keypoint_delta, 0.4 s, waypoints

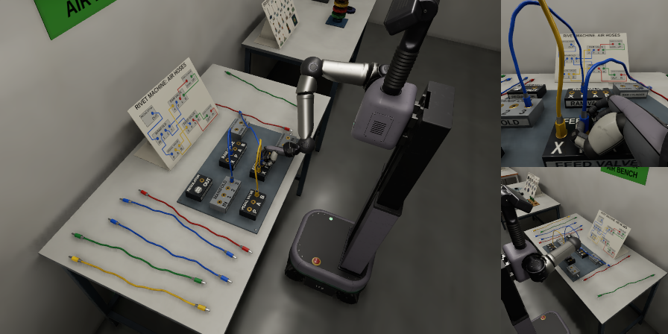R 85 1065 936, -59 64 -50, -69 -7 72, 0, tips 20 31 88, 15 50 92, 6 38 52, -9 37 47. Base. Camera 1118, 3 76 65, 100 -4 0

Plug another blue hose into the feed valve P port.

R503511498501502500502502501t499522485i506475479m500500500r500500500
